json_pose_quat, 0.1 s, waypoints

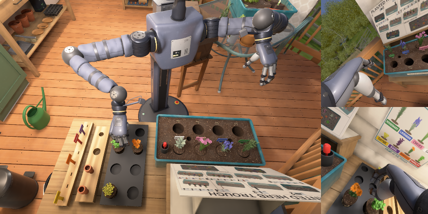R 467 -447 973, 24 2 -97, 87 -45 20, 14, tips 15 33 124, 24 62 125, 6 61 125, -10 40 66, -22 39 59. L 484 169 1192, 0 0 -100, -100 0 0, 96, tips 15 12 123, 21 -106 124, 4 -106 125, -13 -107 122, -28 -104 102. Base. Camera 805 -456 1699, -51 26 -82, 41 91 4
{"right": {"position": [0.467, -0.447, 0.973], "rotation": [0.054, 0.845, 0.522, 0.107], "gripper": 0.014, "thumb": [0.015, 0.033, 0.124], "index": [0.024, 0.062, 0.125], "middle": [0.006, 0.061, 0.125], "ring": [-0.010, 0.040, 0.066], "little": [-0.022, 0.039, 0.059]}, "left": {"position": [0.484, 0.169, 1.192], "rotation": [0.001, 0.707, -0.707, 0.000], "gripper": 0.096, "thumb": [0.015, 0.012, 0.123], "index": [0.021, -0.106, 0.124], "middle": [0.004, -0.106, 0.125], "ring": [-0.013, -0.107, 0.122], "little": [-0.028, -0.104, 0.102]}, "base": [0.000, 0.000, 0.000]}

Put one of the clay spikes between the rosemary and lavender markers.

{"right": {"position": [0.473, -0.565, 0.954], "rotation": [0.067, 0.846, 0.528, 0.038], "ring": [-0.010, 0.040, 0.065], "little": [-0.021, 0.039, 0.058]}, "left": {"position": [0.484, 0.170, 1.191]}}
